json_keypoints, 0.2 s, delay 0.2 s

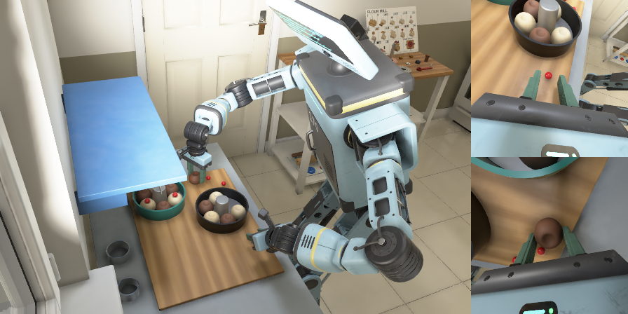R 505 -129 35, 0 -1 -100, 68 -74 0, 50. L 344 214 67, 27 -72 -64, -94 -35 0, 33. Base. Camera 611 1079 1052, -16 -78 -60, -99 16 6
{"right": {"points": [505.2, -128.2, 155.4, 481.1, -103.2, 35.4, 528.3, -154.5, 35.5]}, "left": {"points": [311.5, 300.7, 143.1, 318.9, 204.7, 66.8, 368.8, 223.5, 66.6]}, "base": [0.0, 0.0, 0.000]}

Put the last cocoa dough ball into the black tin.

{"right": {"points": [503.5, -126.0, 161.1, 479.8, -101.2, 41.0, 526.6, -152.0, 41.2]}, "left": {"points": [311.2, 301.9, 141.4, 318.7, 205.3, 65.8, 368.7, 223.9, 65.8]}, "base": [-0.2, 0.0, 0.000]}
